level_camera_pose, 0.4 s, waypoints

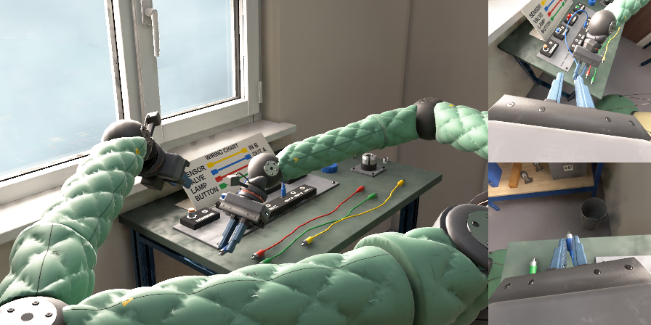R -52 626 1100, -46 68 -57, -82 -7 57, 12. L -143 432 1034, 34 64 69, 90 0 -44, 24. Camera 666, -1 35 94, 100 2 0
R487657525454568443418493557012 L464608509534564569590500456024

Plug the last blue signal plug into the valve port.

R488647539461581455408471527000
